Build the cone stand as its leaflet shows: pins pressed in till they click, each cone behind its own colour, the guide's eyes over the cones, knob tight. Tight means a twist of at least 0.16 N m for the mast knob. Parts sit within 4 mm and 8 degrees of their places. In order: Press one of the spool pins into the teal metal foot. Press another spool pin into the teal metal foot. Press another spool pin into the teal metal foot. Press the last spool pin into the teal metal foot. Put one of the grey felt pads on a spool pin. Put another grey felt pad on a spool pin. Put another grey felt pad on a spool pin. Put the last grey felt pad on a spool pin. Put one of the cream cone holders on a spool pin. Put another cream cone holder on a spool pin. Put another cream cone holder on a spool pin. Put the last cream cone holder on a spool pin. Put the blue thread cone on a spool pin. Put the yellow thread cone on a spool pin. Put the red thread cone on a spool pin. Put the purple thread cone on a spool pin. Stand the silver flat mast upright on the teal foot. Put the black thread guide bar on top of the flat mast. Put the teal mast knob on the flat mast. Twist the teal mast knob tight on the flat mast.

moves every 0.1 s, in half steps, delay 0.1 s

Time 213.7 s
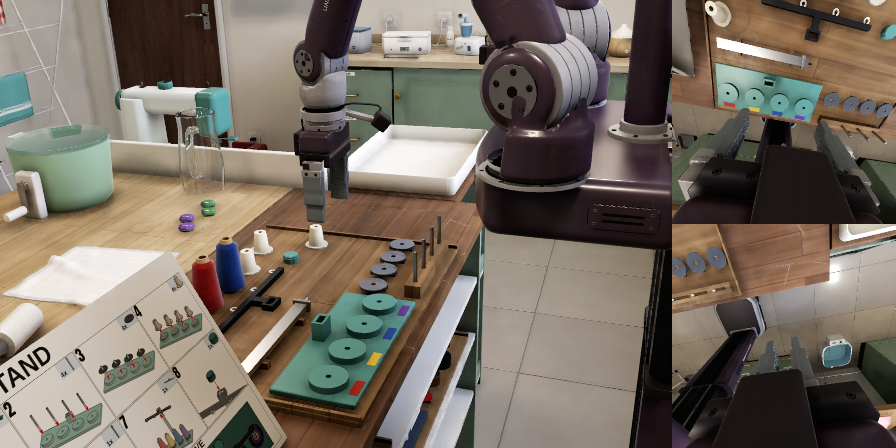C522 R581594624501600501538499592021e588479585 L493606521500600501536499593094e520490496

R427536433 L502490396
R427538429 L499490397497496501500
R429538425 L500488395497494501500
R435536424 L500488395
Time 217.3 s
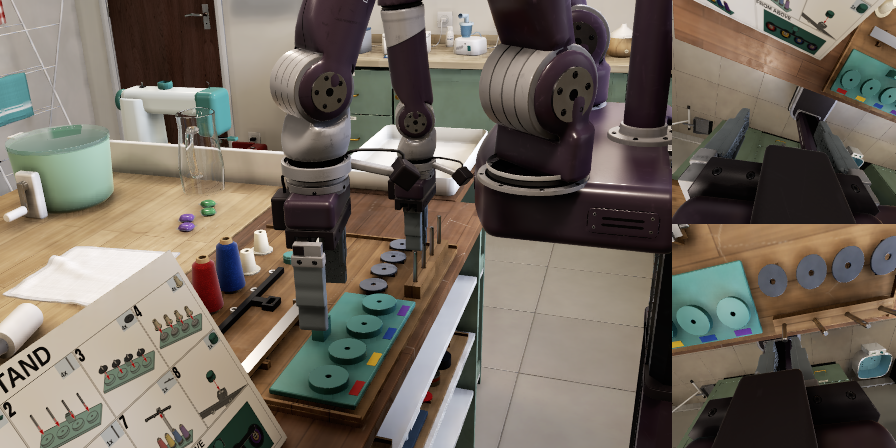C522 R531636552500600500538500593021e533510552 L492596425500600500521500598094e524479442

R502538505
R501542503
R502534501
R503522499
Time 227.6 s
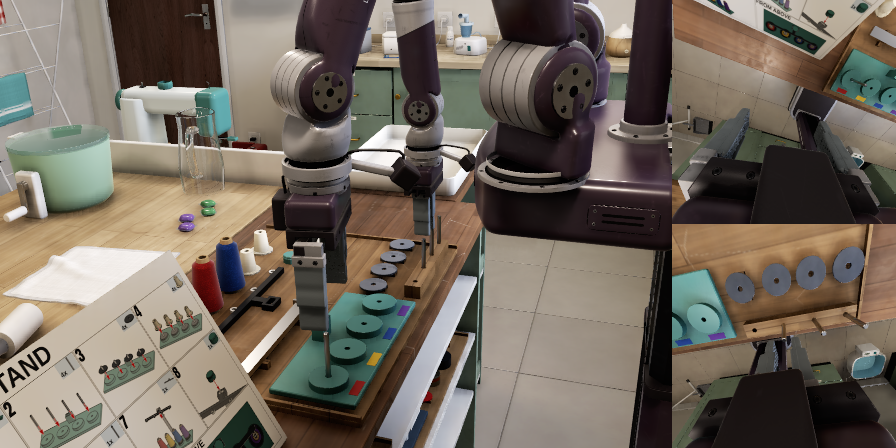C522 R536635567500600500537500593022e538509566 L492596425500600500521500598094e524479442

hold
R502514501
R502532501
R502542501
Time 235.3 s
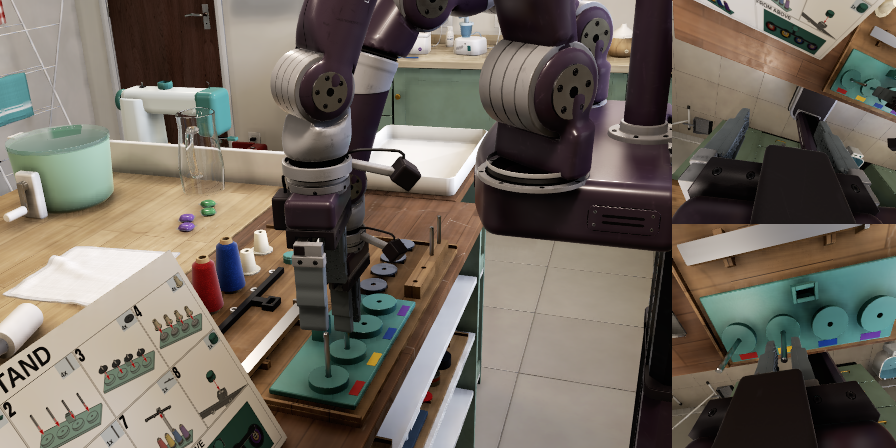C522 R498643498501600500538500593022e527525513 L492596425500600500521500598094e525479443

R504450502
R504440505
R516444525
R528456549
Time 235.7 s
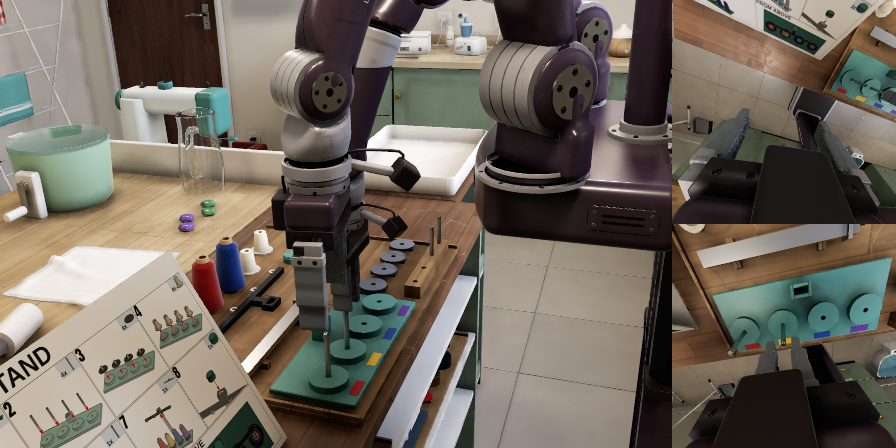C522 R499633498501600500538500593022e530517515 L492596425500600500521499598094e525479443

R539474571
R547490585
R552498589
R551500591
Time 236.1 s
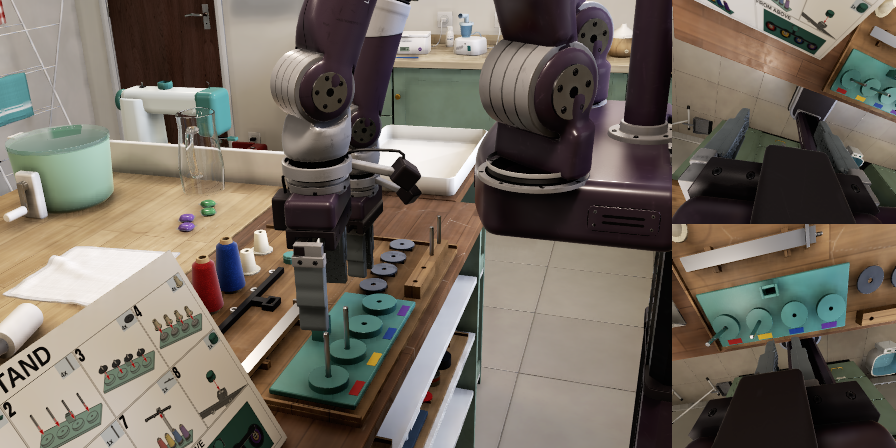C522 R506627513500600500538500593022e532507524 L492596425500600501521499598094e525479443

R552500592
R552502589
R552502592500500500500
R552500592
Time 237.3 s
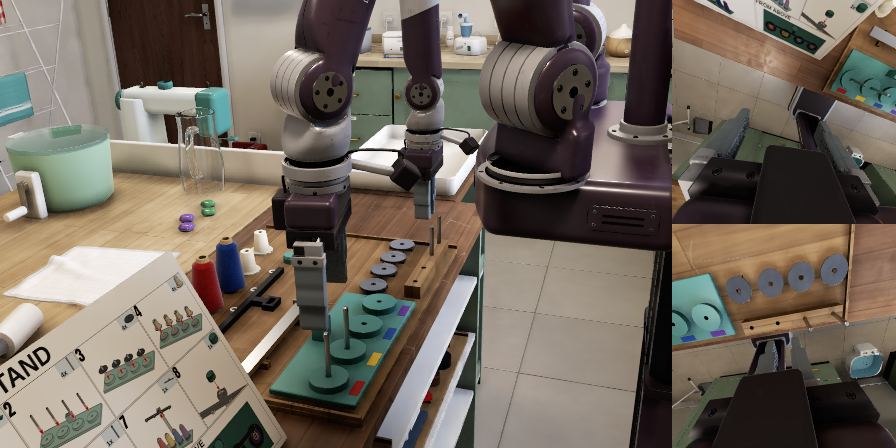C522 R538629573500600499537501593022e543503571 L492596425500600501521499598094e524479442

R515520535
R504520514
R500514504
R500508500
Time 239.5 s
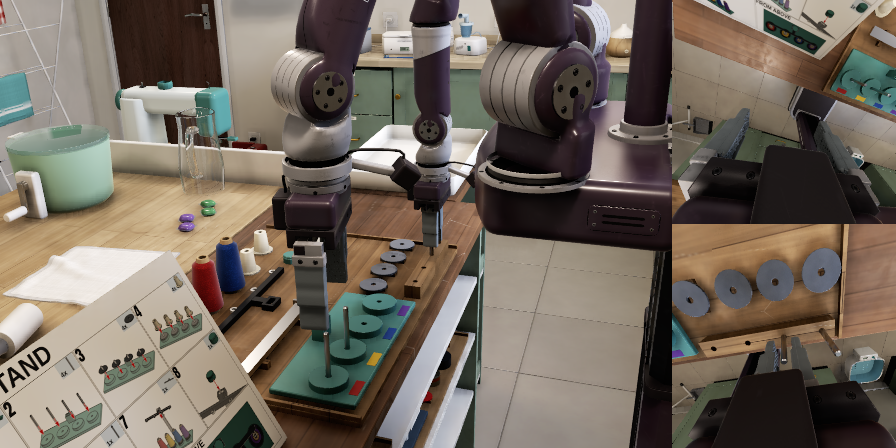C522 R542647581500600500537500593022e549522577 L492596425500600500521500598094e524479442

hold
hold
hold
R500496500
R500486500
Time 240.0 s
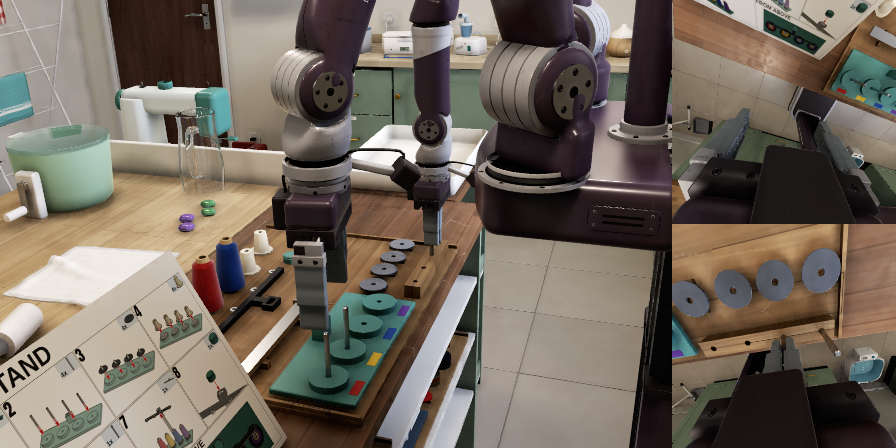C522 R542647581500600500537500593007e549521577 L492596426500600500521500598094e524479442

R502474501
R502466501
R502460501
R501466498
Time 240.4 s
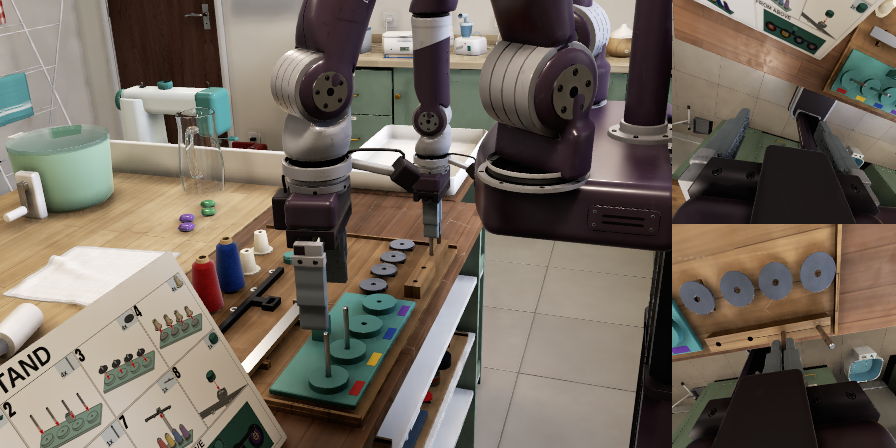C522 R542642581500600500537500593007e548517577 L492596425500600500521500598094e524479442

R503476499
R502486501500500500500
hold
R503500499
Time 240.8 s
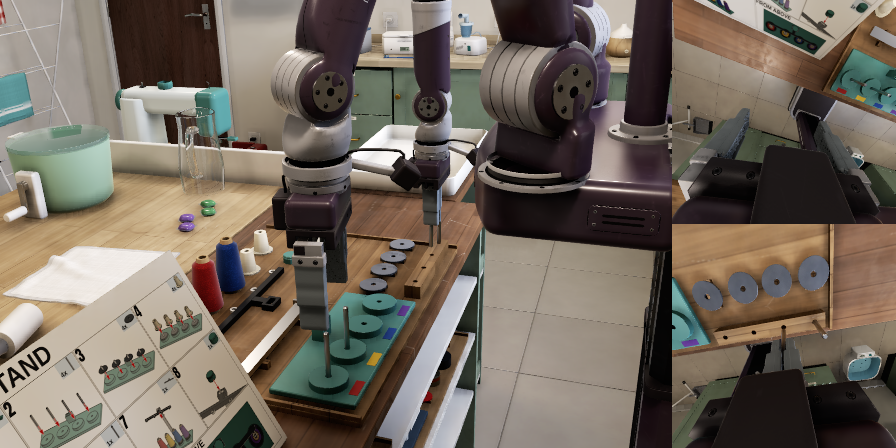C522 R542637581500600500537500593007e549511577 L492596425500600500521500598094e524479442

hold
hold
R491498484
R481496464
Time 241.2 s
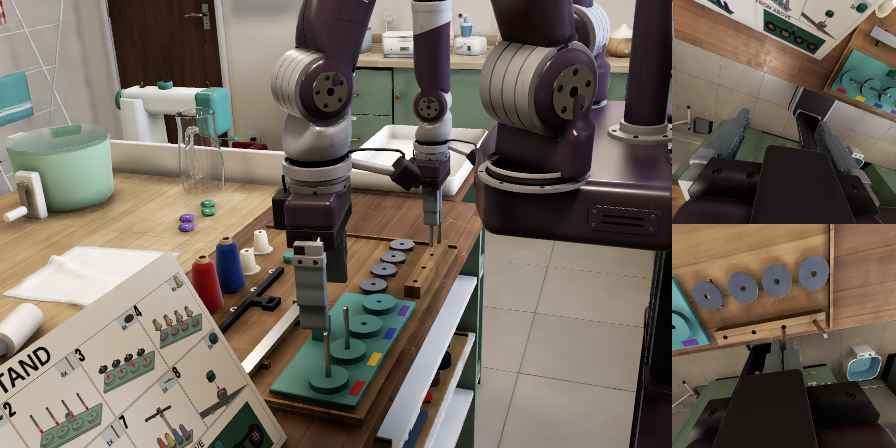C522 R542637581500600500537500593007e549511576 L492596426500600500521500598094e524479442

R468496442
R459496425
R454496413
R455498407
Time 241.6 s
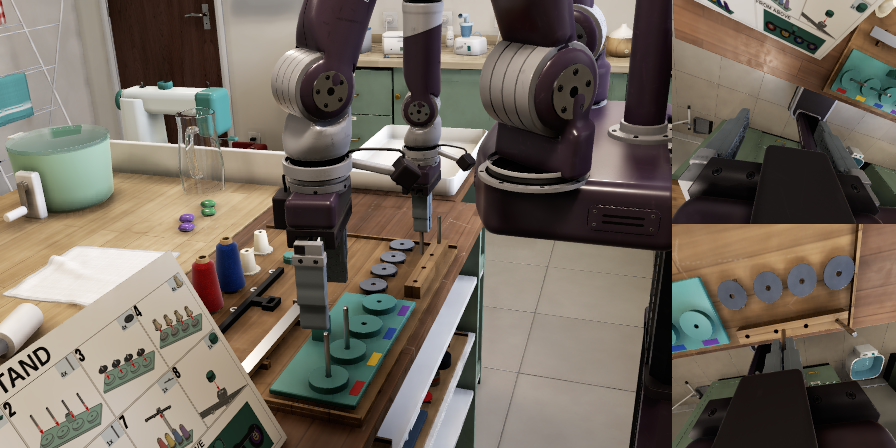C522 R534636569500600500538500593007e544510565 L492596426500600500521500598094e524479442

R452500408e428496427 Le502500501
R454500409e422496426 Le504500502
R454500413500500500500
R454498421
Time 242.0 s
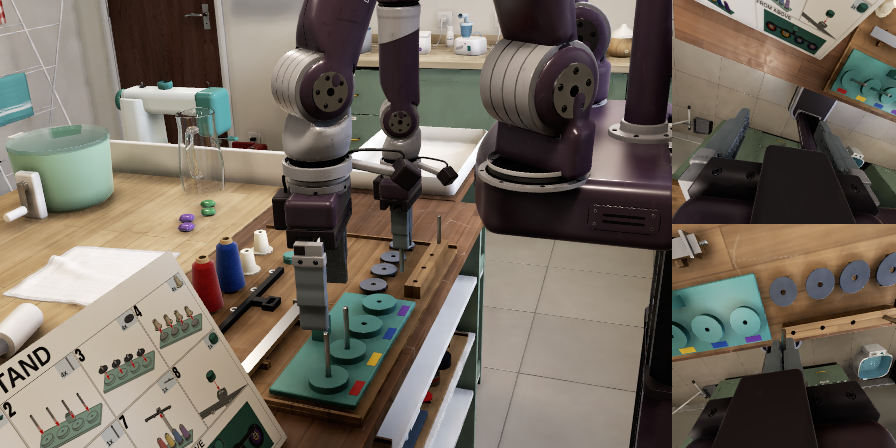C522 R523635548500600500538500593007e532509548 L492596425500600500521500598094e525479443

R464496433
R470496445
R476498453
R476498455
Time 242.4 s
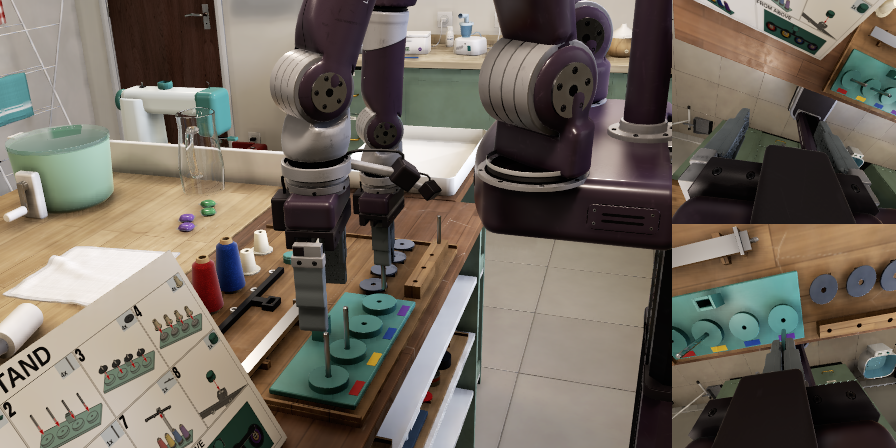C522 R515635533501600500537499593007e529510536 L492596425500600500521500598094e525479443

R475500450
R467502439
R470508445
R483516468
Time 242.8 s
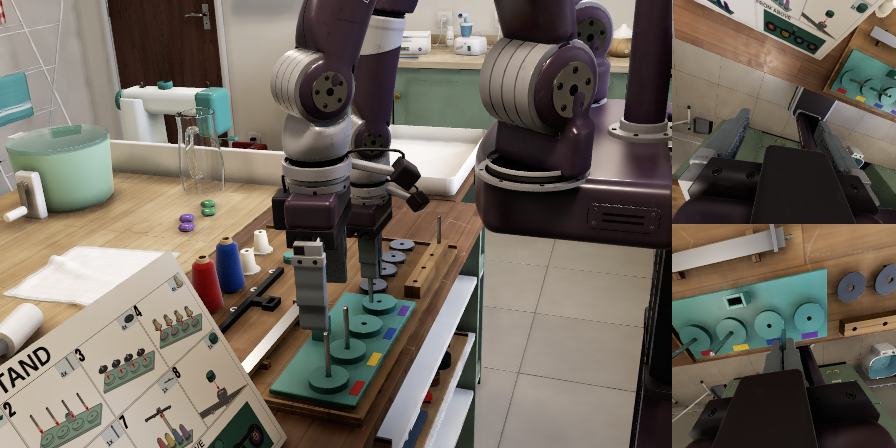C522 R508635521501600500538499593007e529512527 L492596425500600500521500598094e525479443

R496518491
R502512501
R502506501
hold
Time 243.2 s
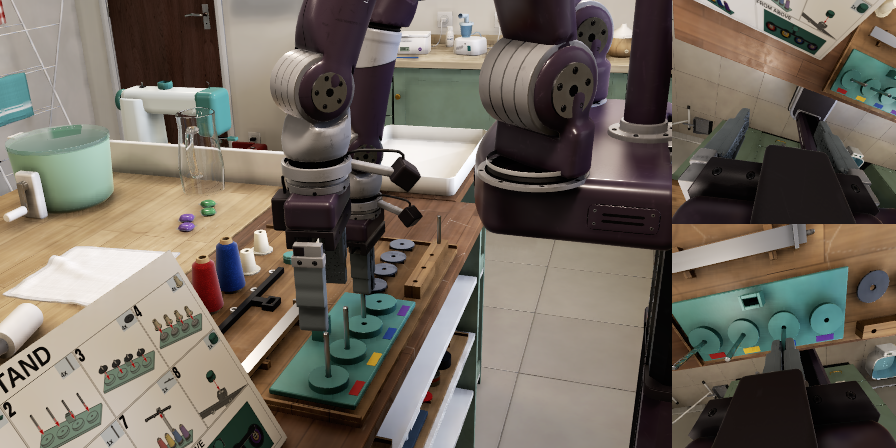C522 R506639516500600500538500593007e528516525 L492596425500600500521500598094e525479443

hold
hold
hold
hold
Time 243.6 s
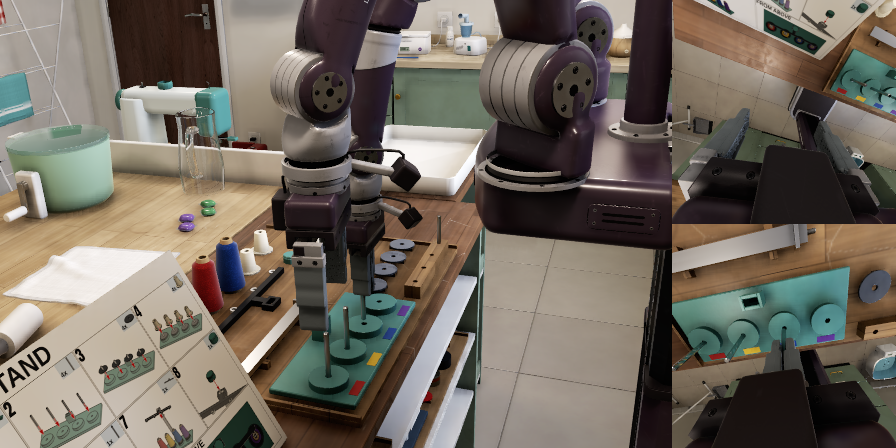C522 R506639516500600500537500593007e527517524 L492596425500600500521499598094e525479443

hold
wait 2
R503504504
R504510505
R504512502
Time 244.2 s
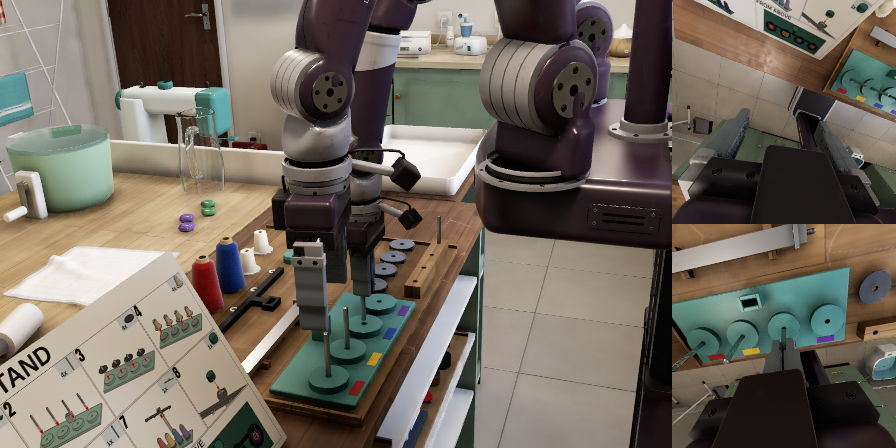C522 R506640517500600500538500593007e527517525 L492596425500600500521500598094e525479443

R504512502
R504514502
R504518502
R504516502
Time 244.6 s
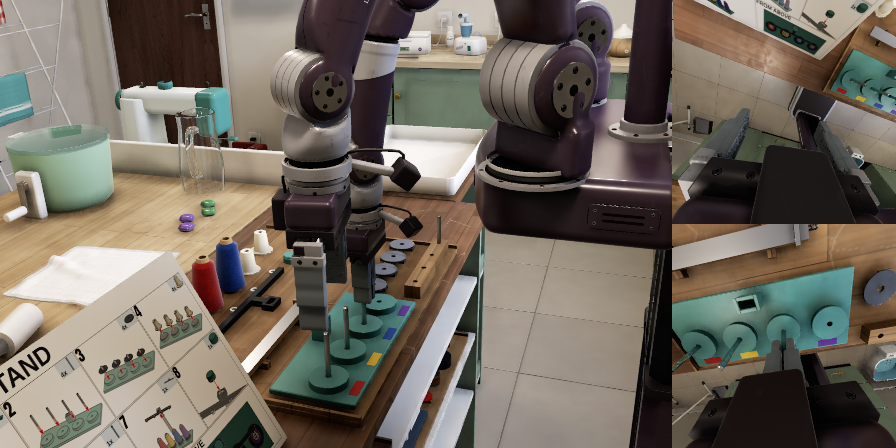C522 R506643517500600499537500593007e526520524 L492596425500600500521500598094e525479443

R504512502
R504512502
hold
hold
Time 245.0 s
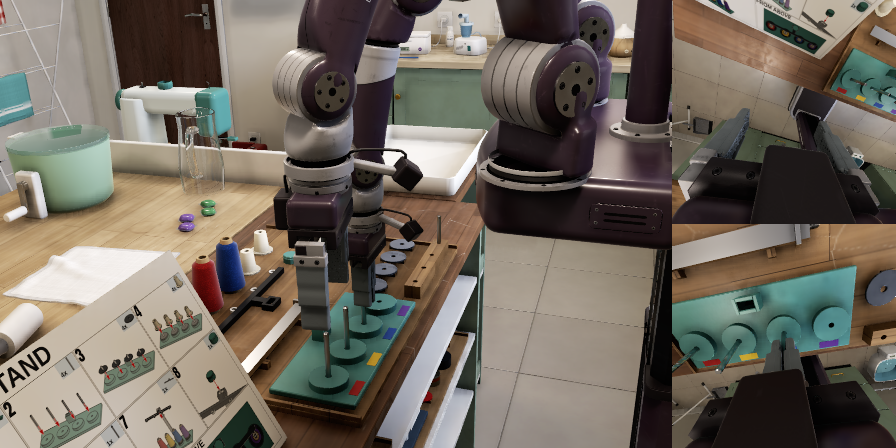C522 R506644516500600500538500593007e526522524 L493596425500600500521500598094e525479443

hold
R503504504
R503496504
hold
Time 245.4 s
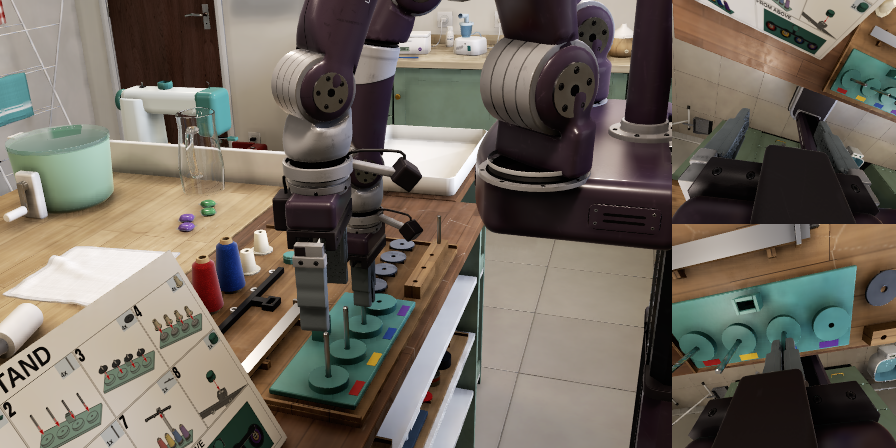C522 R506644517500600499537501593007e526521524 L492596425500600501521499598094e525479443

hold
hold
R504494502500500500515
hold
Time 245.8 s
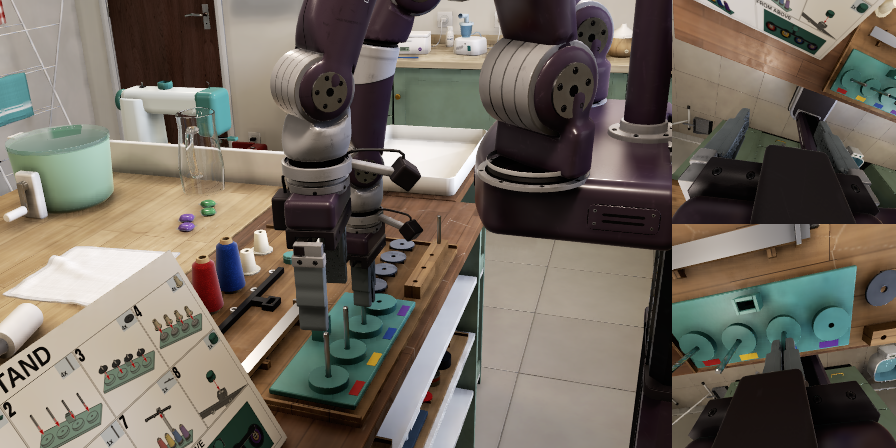C522 R506644517500600499537501593007e526521524 L492596425500600500521500598094e525479443

hold
hold
R502488501
R502470501
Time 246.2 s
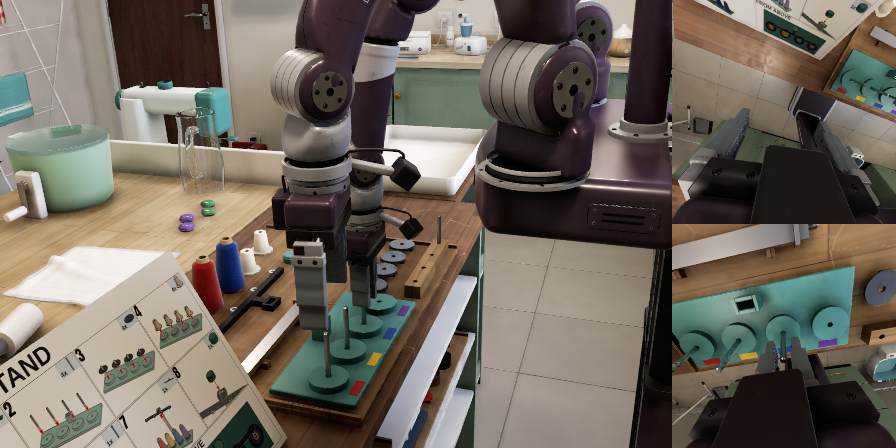C522 R506643517500600499537500593022e526521524 L492596425500600500521500598094e525479443

R502452501
R502442501
R511442517
R526450544
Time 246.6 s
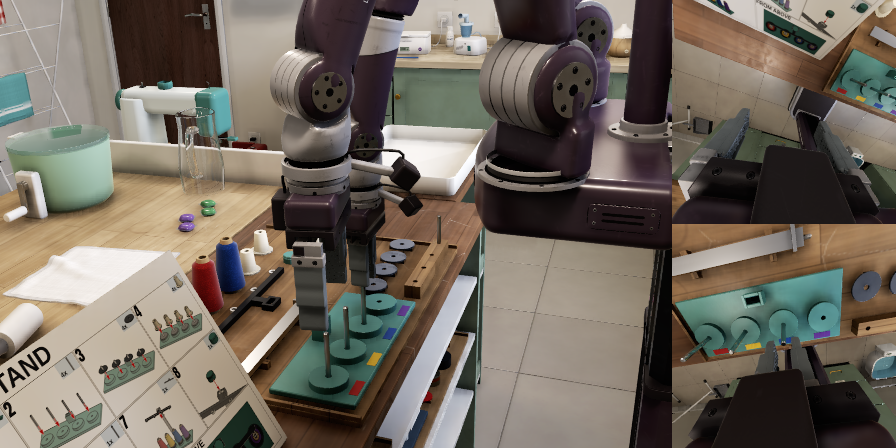C522 R506633517500600499537501593022e529513526 L492596425500600500521499598094e525479443

R540468569
R549486586
R551496594
R555500596
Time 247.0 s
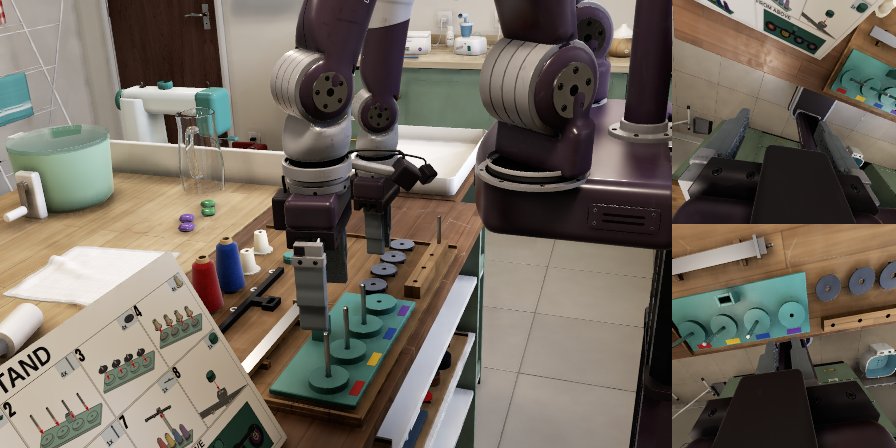C522 R515627533500600499537501593022e533504535 L492596425500600501521499598094e525479443

R556502594
R556502594
R555502596e498496583 Le502500501
R555502596e493498592 Le504500502
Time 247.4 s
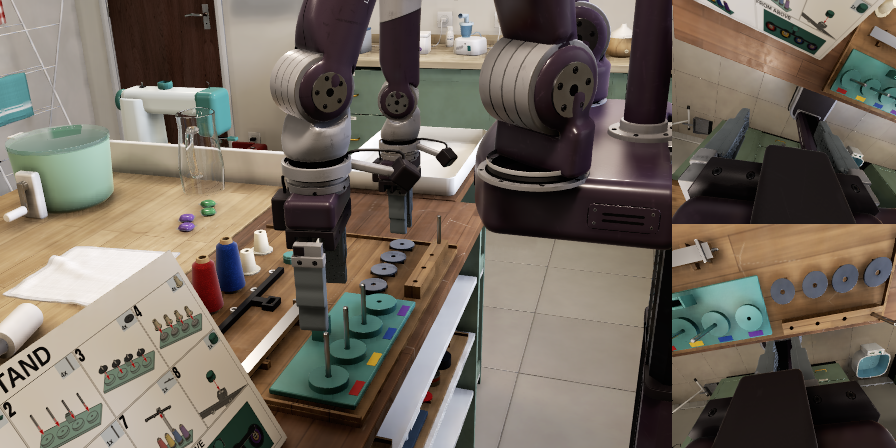C522 R526627554500600500537500593022e535502551 L492596425500600501521499598094e525479442

R554502593e517500595
R551502594e536502590
R556502594e544504590
R554504593e548504588
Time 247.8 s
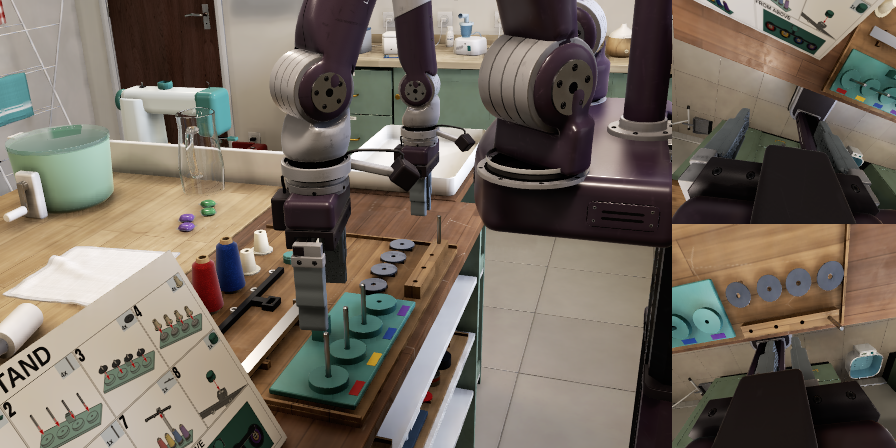C522 R537628575500600499537501593022e538501572 L492596426500600501521499598094e525479443

R551508587e547510580
R544516574e541516568
R530522553e525524550
R513526526e503526529 Le498498499
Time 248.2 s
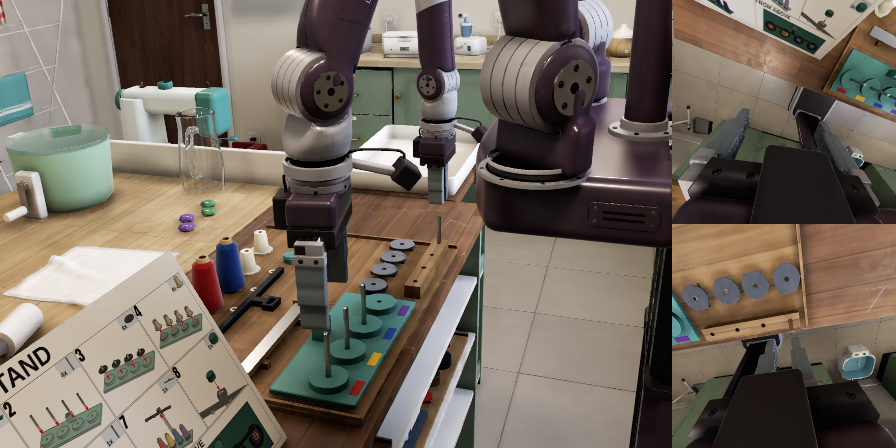C522 R547630593500600500537500593022e549503590 L492596426500600501521499598094e525479443

R504524505e493524517
R501516498e493516508
R501506498e498508504
R501500498500500500500e499502502
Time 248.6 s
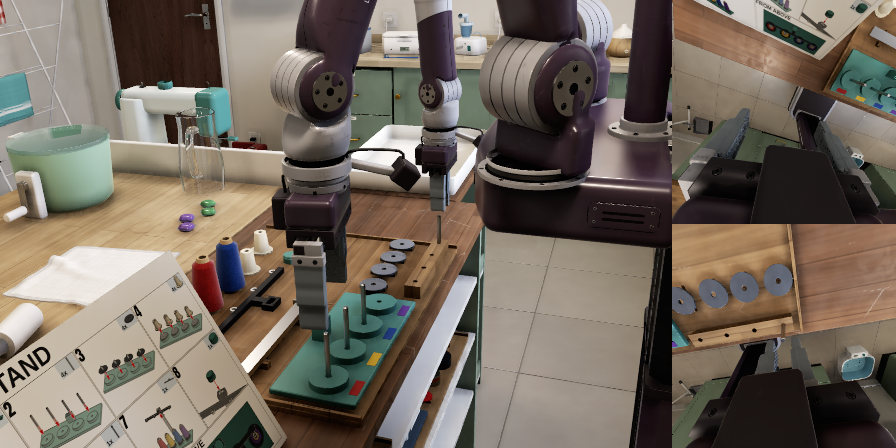C522 R547635595500600500537500593022e549508594 L492596426500600500521500598094e525479443

R503500499e501500503
Re502502501
hold
hold
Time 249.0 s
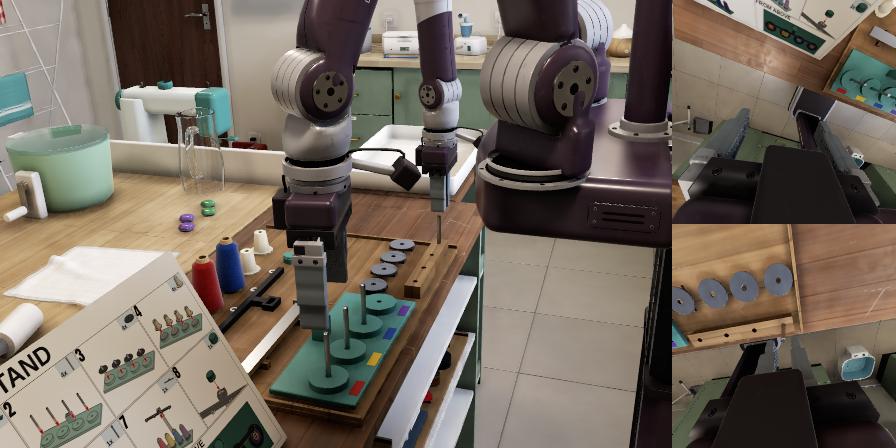C522 R548635595500600500538500593022e548509594 L492596426500600500521500598094e525479443

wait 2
R501514498
R500530500
R500540500
R500544500
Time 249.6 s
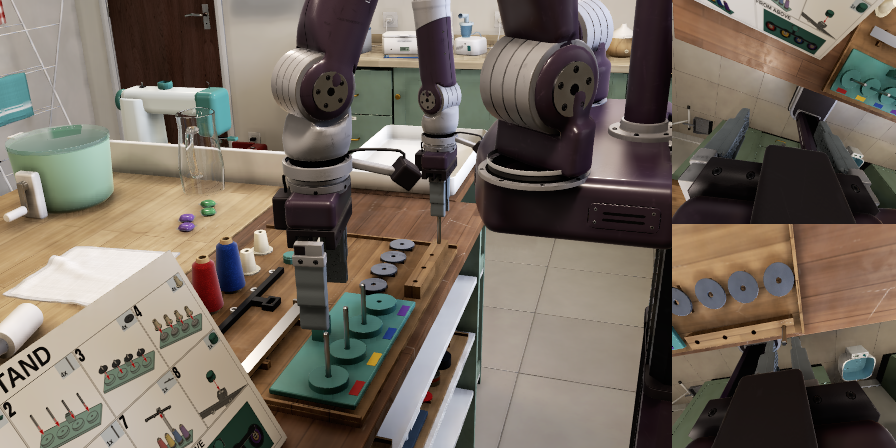C522 R547638595501600500537500593022e547512595 L492596425500600500521500598094e525479443

R503538499
R503526499
hold
hold
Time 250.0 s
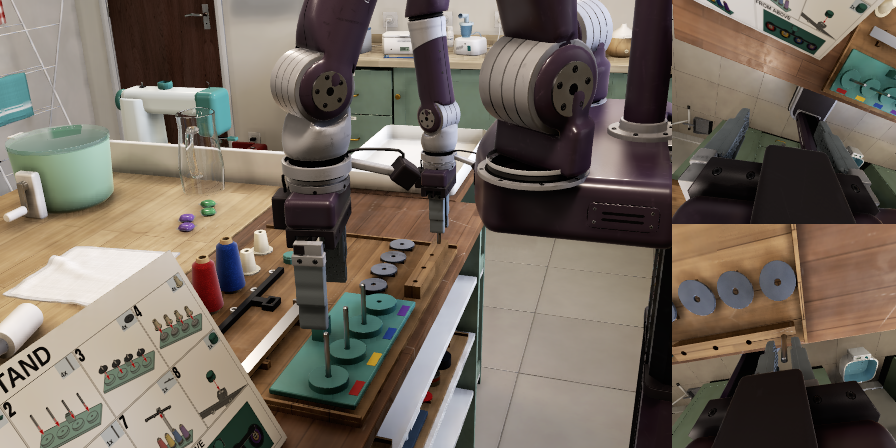C522 R547647595501600500537500593022e545521597 L492596426500600500521500598094e525479443

R503498499
hold
R500500500499500502478
hold
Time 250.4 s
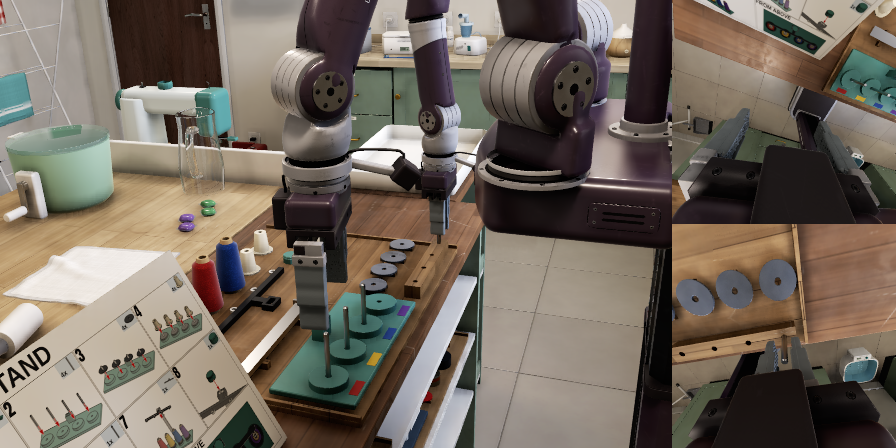C522 R547647595500600500537500593022e545521597 L492596426500600500521500598094e525479443

R503498499
R503498499
R503496499
R502486501
